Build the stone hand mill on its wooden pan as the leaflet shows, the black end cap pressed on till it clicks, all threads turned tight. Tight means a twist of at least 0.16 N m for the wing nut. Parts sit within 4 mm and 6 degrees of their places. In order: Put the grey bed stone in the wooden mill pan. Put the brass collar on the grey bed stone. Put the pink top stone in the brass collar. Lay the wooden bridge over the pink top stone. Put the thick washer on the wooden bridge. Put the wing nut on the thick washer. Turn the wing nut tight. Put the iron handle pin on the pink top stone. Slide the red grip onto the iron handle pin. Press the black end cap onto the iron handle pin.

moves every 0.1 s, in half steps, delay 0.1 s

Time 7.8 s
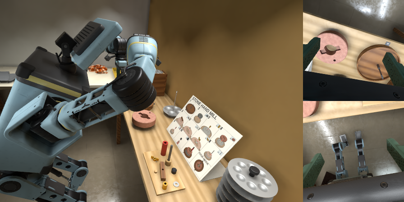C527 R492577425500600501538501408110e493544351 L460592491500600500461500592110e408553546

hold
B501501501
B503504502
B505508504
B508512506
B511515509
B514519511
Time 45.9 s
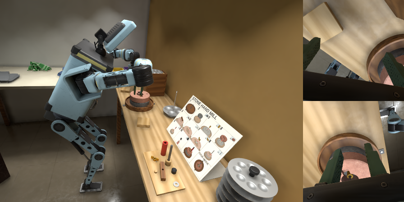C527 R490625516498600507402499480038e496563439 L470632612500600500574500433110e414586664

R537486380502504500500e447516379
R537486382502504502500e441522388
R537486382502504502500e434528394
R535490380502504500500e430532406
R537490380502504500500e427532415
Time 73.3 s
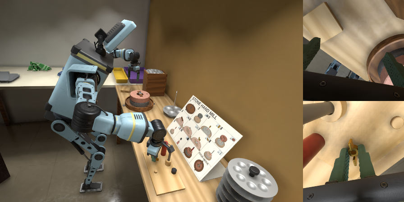C527 R523665403507599513460514410017e446591380 L470631612500600500574500433110e414586664

R498482508
R495464524498500502500
R488460561496500502500
R480464597496500502500
R475466617496500502500
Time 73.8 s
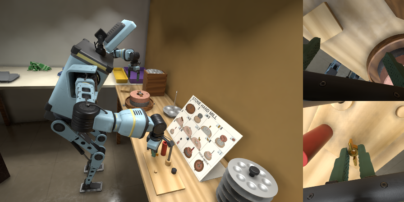C527 R522659409506599511460513409017e446590380 L470631612500600500574500433110e414586664

R475466623496500502500
R475468621498500502500e551490521
R475470621498500502500e558484528
R475470621498500502500
R473472623
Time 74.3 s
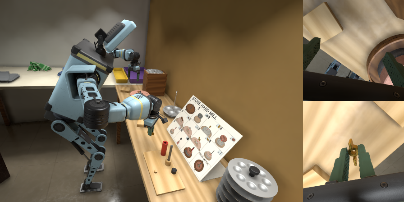C527 R516650441505600508459509409017e457588384 L470631612500600500574500433110e414586664

R475472623500500502500
R475472621498500502500e582480565
R475472621498500502500e582472575
R475472621
R477472623500500502500
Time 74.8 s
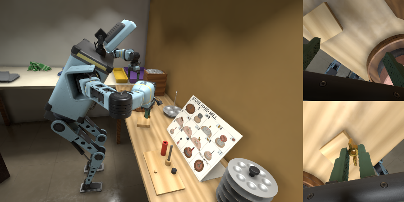C527 R509643475504600505459506409017e479583400 L470631612500600500574500433110e414586664

R475476623498500502500
R475474623e561474612
R475474623498500500500e551472617
R475474623498500502500e543474625
R477474623498500502500
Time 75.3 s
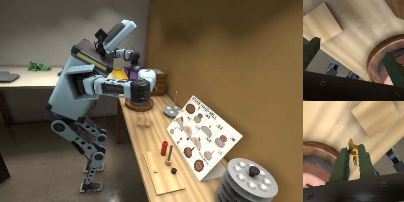C527 R503636508503600503459504409017e497577429 L470632612500600500574500433110e414586664

R477478623
R476476625498500500500
R475484621
R477488615498500502500
R481496587e487494591
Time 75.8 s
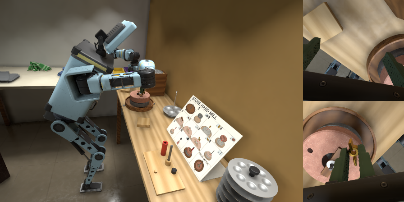C527 R497629542502600501459501409017e501573464 L470631612500600500574500433110e415587664

R489504557
R496504528
R498504508500500500500
hold
hold
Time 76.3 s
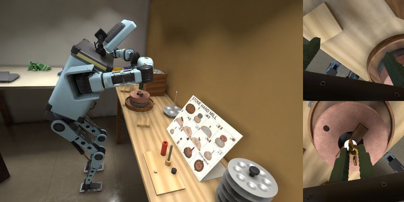C527 R494629556501600500459500409017e499573479 L470632612500600500574500433110e414586664

R498508504502498496500
R497514510506498492500
R495516514508500492500
R495514512508500492500
R498516506
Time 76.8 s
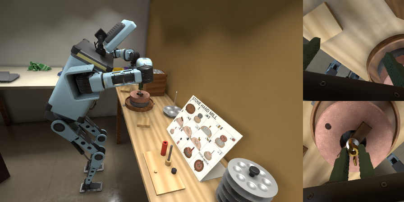C527 R493632557505600503459505409017e499574479 L470632612500600500574500433110e414586664

R500516502
R500518500
R500516500
R500516500
R500514500500508500500
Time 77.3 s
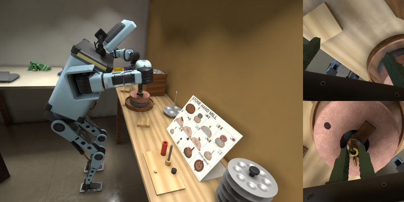C527 R493636558507600506460508409017e499576479 L470632612500600500574500433110e414586664

R500510500500548498500
R500506498498590498500
R500508498498610500500
R500508498500614500500e493490518
R500508498500614500500e493486520
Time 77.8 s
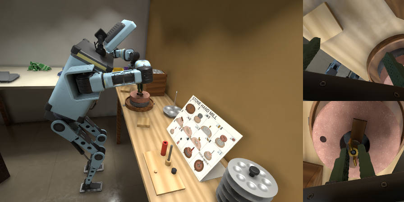C527 R493637558510600501419508442017e498575482 L470632612500600500574500433110e414586664

R500508498498614500500
R500508498498614500500
R500508498498616500500
R500508498498616498500
R500508500498616498500
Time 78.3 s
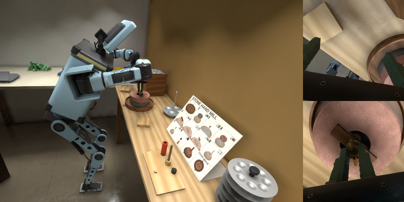C527 R493637558506600492409508541017e496572487 L470631612500600500574500433110e414586664

R498508500498614500500
R498508500498614500500
R498508500498614500500e498490500
R498508500498606498500
R500508500498568500500
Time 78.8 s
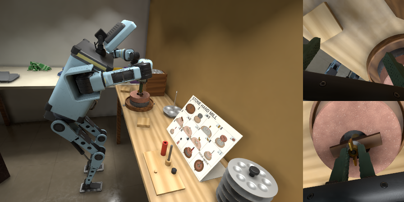C527 R493637558496600492491508599017e496571487 L470631612500600500574500433110e414586664

R500508500498526500500
hold
hold
R500500500500500500500
hold
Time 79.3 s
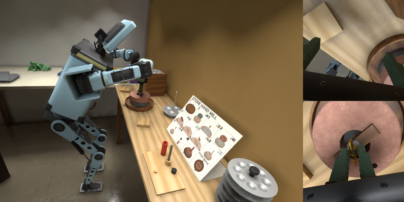C527 R493637558494600493521508598017e496570486 L470631612500600500574500433110e414586664

hold
hold
R500500500500500500537
hold
hold
hold
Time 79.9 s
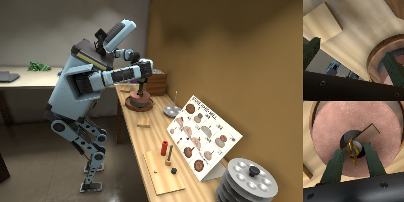C527 R493637558494600493521508598044e496569486 L470631612500600500574500433110e414586664

hold
hold
hold
R502498502504500496500
R502496504513500489500
R497494514513500491500
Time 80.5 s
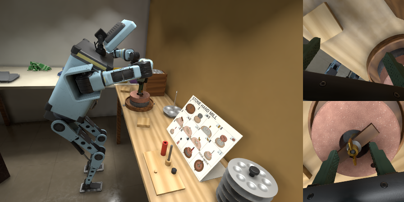C527 R493637559497600496521505598054e496569486 L470632612500600500574500433110e414586664

R491496521
R478498529500488500500
R466500532500472500500
R472500536500464500500
R490500539500462500500
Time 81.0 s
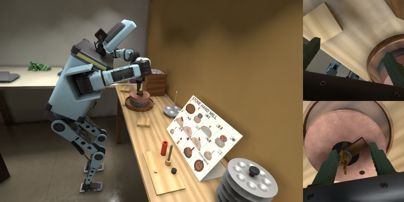C527 R488636566500600500508501600054e494568489 L470632612500600500574500433110e414586664

R510500539502462500500
R524500530502462500500
R531500510500462500500
R535500490500462500500
R528502472502462500500
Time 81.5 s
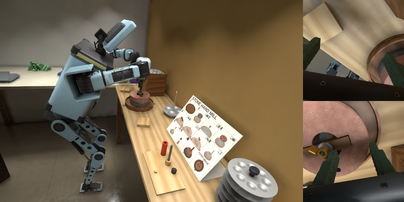C527 R492636572500600499473501596054e492572496 L470632612500600500574500433110e414586664

R515502457502462500500
R495500450500464500500
R479500449500464500500
R462500460500462500500
R452500473498462500500
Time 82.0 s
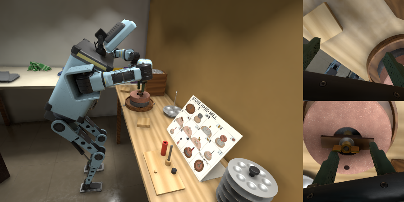C527 R492636561500600500441500581054e497572485 L470632612500600500574500433110e414586664

R448500493498462500500
R451500511500462500500
R464500526500462500500
R478500535500462502500
R498500536500464502500
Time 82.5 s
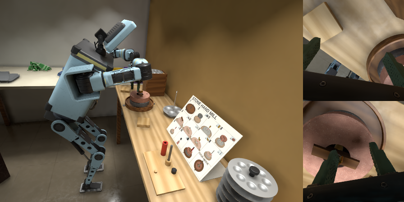C527 R481636562501600499417501555054e496572486 L470631612500600500574500433110e414586664

R518502531502464500500
R533502516502462500500
R540500496500462500500
R539500476500462500500
R536500462500462500500
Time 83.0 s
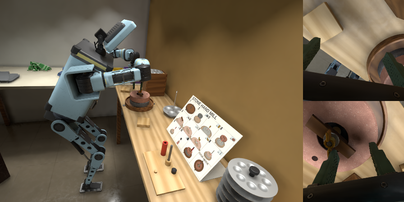C527 R487637566500600500403500523054e495575490 L470631612500600500574500433110e414586664

R521500449500462500500e517496447
R503500444500464500500e515492447
R485500447500464498500
R469500456500464500500
R459498476500462500500
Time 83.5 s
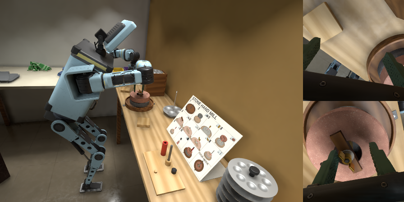C527 R488637553500600500401500488054e499575478 L470632612500600500574500433110e414586664

R458500493498462500500
R463500512498462502500
R474500527500462502500
R496500534500462500500
R514500537500462500500
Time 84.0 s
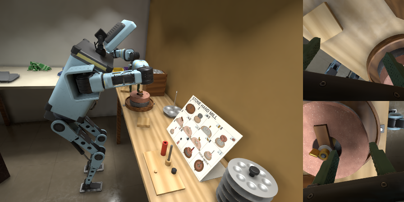C527 R480637554500600500411500455054e499575479 L470631612500600500574500433110e414586664

R533500526500464500500
R545502515502464502500
R550500497502462500500
R551500479500462500500
R542500462500462500500
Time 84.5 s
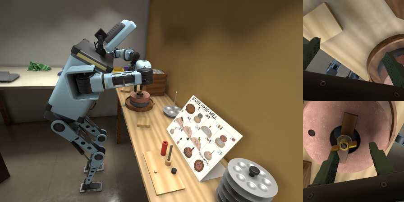C527 R489637558500600500432500426054e499578482 L470632612500600500574500433110e414586664

R527500452500464500500
R507500450500464498500e509494452
R489500455500462498500e507494456
R474500468500462500500e504496472
R465500484500462502500
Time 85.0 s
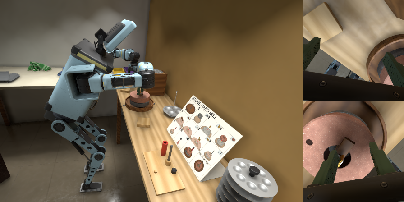C527 R493637546501600500462500408054e501578471 L470632612500600500574500433110e414586664

R468498506500462502500
R473500522498462500500
R488500537500462500500
R505500544500462500500
R524500541500464500500
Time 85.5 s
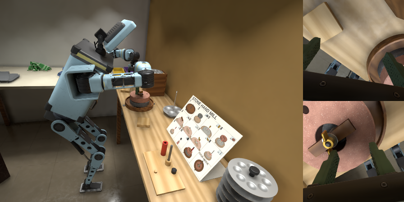C527 R487637550500600500496500400053e501579474 L470632612500600500574500433110e414586664

R538500536500464500500
R551500521502462500500
R554500505502462500500
R522500503500462500500
R475500515500464500500
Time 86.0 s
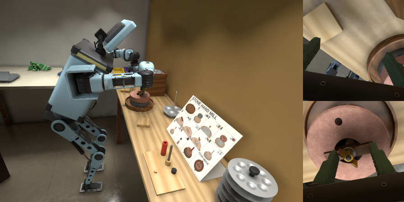C527 R498637556500600500530500405054e500581479 L470632612500600500574500433110e414586664

R465500516500476500500
R484500507500490498500
hold
R500500500
hold
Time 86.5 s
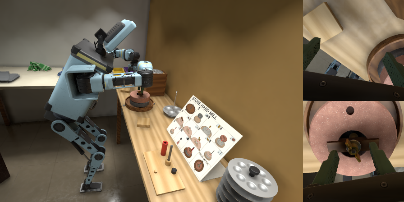C527 R493637558500600500544499410054e499581482 L470631612500600500574500433110e414586664

R498508500
R500518500502500502460
R500516500502500502460
R502508500500500500460
R500502500500500500467
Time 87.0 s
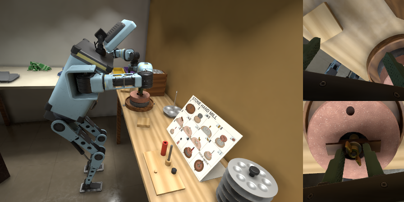C527 R493639558500600500544501410026e499582481 L470632612500600500574500433110e414586664

hold
hold
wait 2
R500500500500546500500
R500500500498594500500
R500500500498612502500e498486504
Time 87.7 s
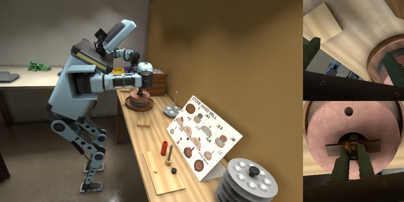C527 R493639558500600500533500405016e499582482 L470632612500600500574500433110e414586664

R500500500500608500500
R498500500500584500500
R500500500500556500500
R500500502500542500500
R500500502500540500500
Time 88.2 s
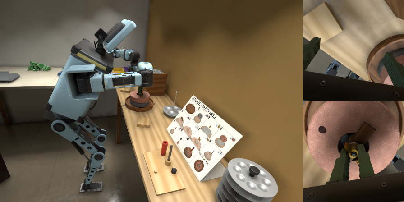C527 R493639558500600500453500412016e499580481 L470632612500600500574500433110e414586664

R500500502500530500500
R500500502500520500500
R500500500500516500500
R500500500500514500500
R500500500500498500500
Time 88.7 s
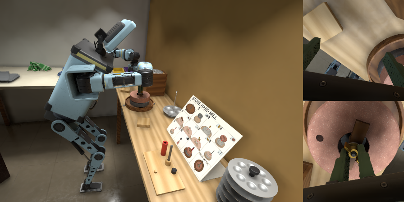C527 R493639558500600500433500426016e499580482 L470631612500600500574500433110e414586664

R500500500500492500500
hold
hold
hold
R500500500500498500511
hold
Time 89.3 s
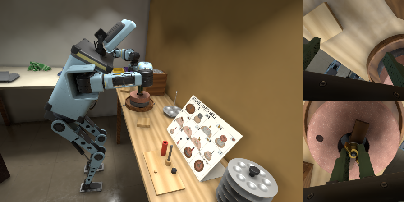C527 R493639558500600500433500426016e499580482 L470631612500600500574500433110e414586664

hold
hold
R500494500
R500474500
R505458490
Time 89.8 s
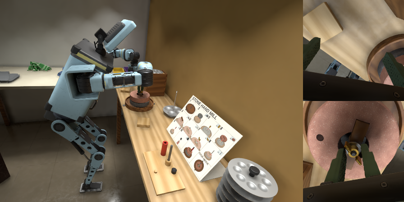C527 R493638558500600500434500425027e499580482 L470632612500600500574500433110e414586664

R515458453
R527470413
R537484388
R539492380
R537496378e499498382
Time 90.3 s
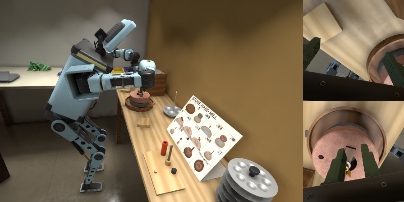C527 R499630539500600501434500425027e502576465 L470632612500600500574500433110e414586664

R537496380498500500503e489500379
R539496378e481504385
R539496380e471500384
R537502378
R537498380
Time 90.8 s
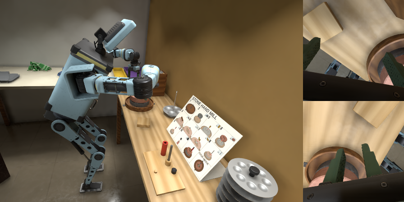C527 R509629506500600501434501425030e498576433 L470631612500600500574500433110e414585664

R539500380
R539498380
R539498378
R539498380e444508427
R539498380e444504437
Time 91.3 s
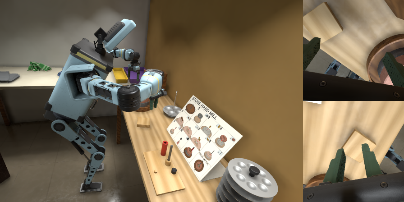C527 R519629473500600500434500425030e484580407 L470631612500600500574500433110e414585664

R539498380
R541496382
R539502378
R539498378
R539498380
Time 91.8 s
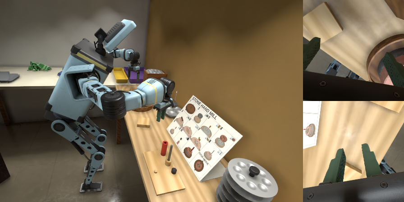C527 R529629440500600500434500425030e470582393 L470632612500600500574500433110e414585664

R541498380e477500483
R541500380e485496489
R539498382
R535500392
R527500417
